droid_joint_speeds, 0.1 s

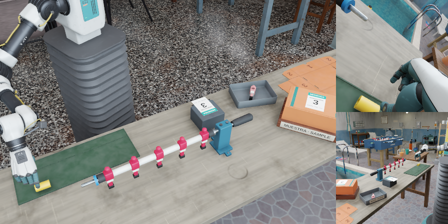R joints -4 59 87 46 -49 23, 431 -594 98, 0 0 -100, 94 -34 0, 27, tips 15 18 124, 15 76 125, 6 44 74, -10 40 66, -21 39 59. Torso joints 387. Base. Camera 1281 -770 1060, -52 53 -67, 73 68 -2

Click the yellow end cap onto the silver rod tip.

[-0.25, -0.02, 0.04, -0.11, 0.22, 0.13, 0.72, 0.000, 0.000, 0.000, 0.000, 0.000, 0.000, 0.000, 0.000, 0.000, 0.000, 0.000, 0.000, 0.000, 0.000, 0.000, 0.000, 0.000, 0.000, 0.00]
